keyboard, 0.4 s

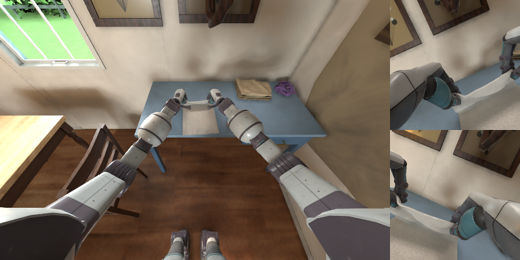R 113 648 801, -23 83 51, -3 -53 85, 0, tips 22 46 154, 31 66 155, 6 65 154. L -78 642 791, 18 83 53, 3 53 -84, 0, tips 23 -45 155, 32 -64 155, 6 -58 153. Base. Head 0 52. Camera 1543, 0 79 62, 100 0 0

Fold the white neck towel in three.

R> f24 s30 i6 L> f26 s33 i6 j1
